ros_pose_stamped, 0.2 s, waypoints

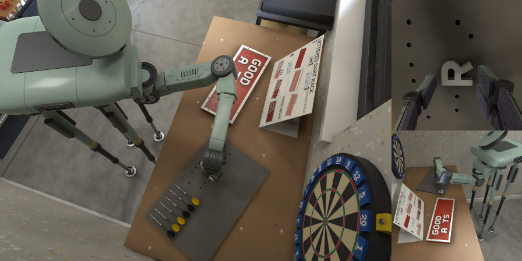R 469 -385 60, 0 1 -100, 71 -71 -1, 55. Base. Camera 406 -585 1096, 2 37 -93, 99 -11 -3
pose: {position: {x: 0.4688, y: -0.3852, z: 0.0599}, orientation: {x: -0.924, y: -0.383, z: 0.000, w: 0.003}}
gripper: {position: 0.0551}
base: {forward: 0.0000, left: 0.0000, turn_left: 0.000}

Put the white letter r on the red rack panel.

pose: {position: {x: 0.4696, y: -0.3842, z: 0.0415}, orientation: {x: -0.924, y: -0.383, z: 0.001, w: 0.002}}
base: {forward: -0.0001, left: 0.0000, turn_left: 0.000}
